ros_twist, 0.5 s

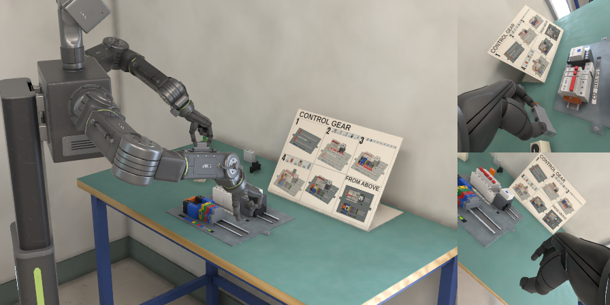R 431 -329 150, 0 1 -100, 90 43 0, 21, tips 12 16 104, 12 62 105, 5 37 62, -9 34 56, -18 33 50. L 475 184 176, -1 1 -100, -97 25 1, 16, tips 13 -20 104, 13 -59 105, 6 -38 53, -8 -34 48, -18 -34 43. Base. Camera -183 -1916 973, 32 88 -35, 94 -34 -1

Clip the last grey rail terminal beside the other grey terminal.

right_twist: {linear: {x: 0.000, y: -0.001, z: -0.001}, angular: {x: 0.00, y: 0.00, z: 0.00}}
right_gripper: {position: 0.021}
right_thumb: {thumb_x: 0.000, thumb_y: 0.000, thumb_z: 0.000}
right_index: {index_x: 0.000, index_y: 0.000, index_z: 0.000}
right_middle: {middle_x: 0.000, middle_y: 0.000, middle_z: 0.000}
right_ring: {ring_x: 0.000, ring_y: 0.000, ring_z: 0.000}
right_little: {little_x: 0.000, little_y: 0.000, little_z: 0.000}
left_twist: {linear: {x: -0.023, y: -0.274, z: 0.000}, angular: {x: -0.01, y: 0.00, z: 0.64}}
left_gripper: {position: 0.001}
left_thumb: {thumb_x: 0.000, thumb_y: 0.000, thumb_z: 0.000}
left_index: {index_x: 0.000, index_y: 0.002, index_z: -0.001}
left_middle: {middle_x: 0.000, middle_y: 0.000, middle_z: 0.000}
left_ring: {ring_x: 0.000, ring_y: -0.002, ring_z: -0.002}
left_little: {little_x: 0.000, little_y: -0.002, little_z: -0.002}
cmd_vel: {linear: {x: 0.000, y: 0.000}, angular: {z: 0.000}}
